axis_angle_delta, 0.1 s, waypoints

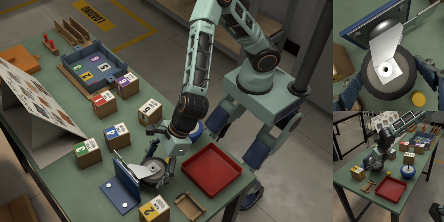R 601 93 67, 41 -11 -91, -25 -97 0, 99. Base. Camera 943 583 1025, -41 -52 -75, -79 61 1

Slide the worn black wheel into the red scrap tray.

position: -3.9 2.4 0.0; rotation: 0.12 0.36 -0.92 0.7; gripper: 8.5
base: 0.0 0.0 0.0
